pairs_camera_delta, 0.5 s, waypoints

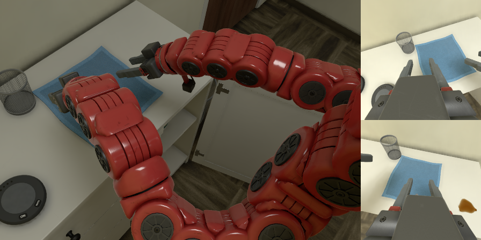R -131 -132 826, -72 1 70, 51 -69 52, 44. L -255 -63 729, -51 -12 85, 79 -45 41, 44. Camera 1584, 12 -54 -83

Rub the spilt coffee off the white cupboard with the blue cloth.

R: position x=-10 y=+44 z=+68 | L: position x=-9 y=+44 z=+68
